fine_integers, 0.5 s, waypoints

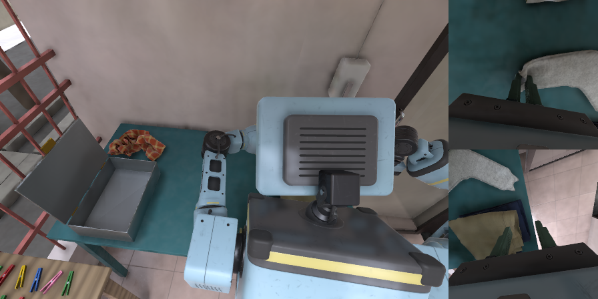R 428 -264 903, 0 0 -100, 2 -100 0, 49. L 568 19 734, 1 -5 -100, 0 -100 5, 10. Base. Camera -107 202 1569, 67 8 -74, 14 -99 2
42810,-26353,90327,-31367,-243,-71,4915,56781,1936,73389,30907,-60,141,1047,0,0,0

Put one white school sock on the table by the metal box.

42854,-26357,90305,-31367,-243,-65,4915,56830,1407,73293,30716,-57,48,757,-20,19,-1
